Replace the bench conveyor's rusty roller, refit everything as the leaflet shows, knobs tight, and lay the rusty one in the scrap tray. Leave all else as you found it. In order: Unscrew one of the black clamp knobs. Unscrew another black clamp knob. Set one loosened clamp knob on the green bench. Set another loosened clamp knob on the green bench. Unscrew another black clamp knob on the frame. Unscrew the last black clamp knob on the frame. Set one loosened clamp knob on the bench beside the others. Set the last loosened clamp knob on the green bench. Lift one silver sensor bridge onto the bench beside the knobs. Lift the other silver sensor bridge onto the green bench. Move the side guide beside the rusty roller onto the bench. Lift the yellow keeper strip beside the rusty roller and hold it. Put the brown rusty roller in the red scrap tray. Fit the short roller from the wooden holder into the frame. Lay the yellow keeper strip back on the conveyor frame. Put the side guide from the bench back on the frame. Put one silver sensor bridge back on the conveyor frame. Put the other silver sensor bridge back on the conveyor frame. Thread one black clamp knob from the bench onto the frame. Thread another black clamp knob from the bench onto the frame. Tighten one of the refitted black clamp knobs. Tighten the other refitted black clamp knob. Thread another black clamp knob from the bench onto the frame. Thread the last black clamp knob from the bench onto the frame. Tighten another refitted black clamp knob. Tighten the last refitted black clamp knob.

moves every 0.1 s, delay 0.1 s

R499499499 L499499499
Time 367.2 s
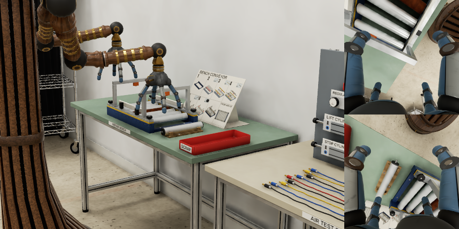C514 R482647901500600500472500596196t500390679i609500679m500609679r391500679e382583871 L419628999500600500528500404195t500610679i610500679m500390679r390500679e318574986

R499496499 L499496499
R500490498e502490501 L499489498e501491501
R500482498e502482501 L500481498e501482501
R499476499e502478501 L499476499e502478501
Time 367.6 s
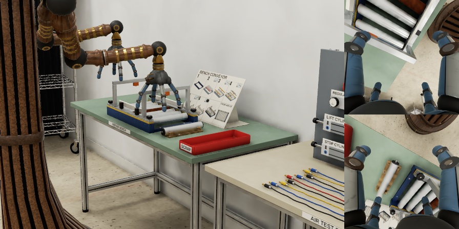C514 R482642901500600500472500596196t500390679i609500679m500609679r391500679e383579871 L419624999500600500528500404195t500610679i610500679m500390679r390500679e318570987

R499476499e501478501 L499475498e502479501
R499478499e501479501 L499478498e501480501
R499485499e502481500 L500485499e501482500
R499493499e502488499 L500493499e501489499
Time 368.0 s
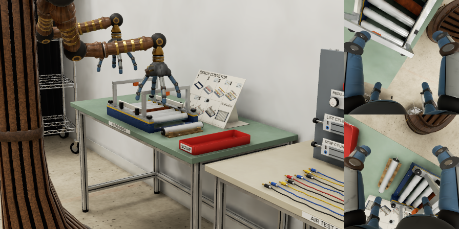C514 R482634901500600500472500596196t500390679i609500679m500609679r391500679e382572871 L419615999500600500528500404195t500610679i610500679m500390679r390500679e318563987

Re502496500
R500500498
L499498499
hold
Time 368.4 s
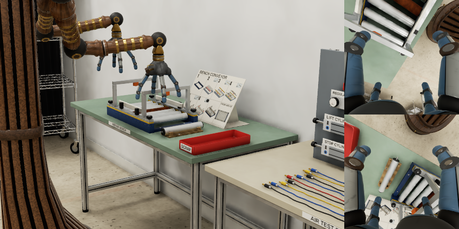C514 R482633901500600500472500596196t500390679i609500679m500609679r391500679e383569871 L419615999500600500528500404195t500610679i610500679m500390679r390500679e319560987

Rt500503500i498500500m500498500r502500500 L497499499500502500500t500497500i497500500m500503500r503500500
R497502498501502500500t500508500i492500500m500492500r508500500 L489500504500512499500t500492500i491500500m500508500r508500500
R496507498501505501500t500512500i488500500m500488500r512500500 L480502509500523499500t500488500i488500500m500512500r512500500
R495509497501506501500t500510500i489500500m500489500r511500500 L475503512499529499500t500490500i489500500m500511500r511500500e483500492
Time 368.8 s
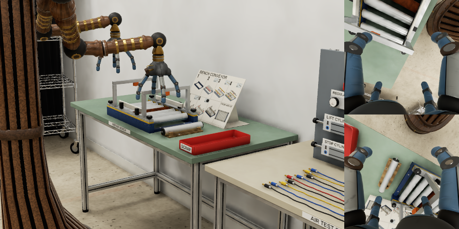C514 R482635901499600501476499597184t500398679i602500679m500602679r398500679e382569871 L415615999500600500509500400184t500602679i601500679m500398679r398500679e314557986

R494510497502507501500t500508500i489500500m500489500r511500500 L475504512499531499500t500492500i489500500m500511500r511500500e484505489
R494512497502508501500t500505500i489500500m500489500r511500500 L476504512499530498500t500495500i489500500m500511500r511500500e486506488
R494514497502509501500t500505500i489500500m500489500r511500500 L475504513499530499500t500495500i489500500m500511500r511500500e485500492
R494514497502509501500t500506500i489500500m500489500r511500500 L475504512500530499500t500494500i489500500m500511500r511500500e486500492
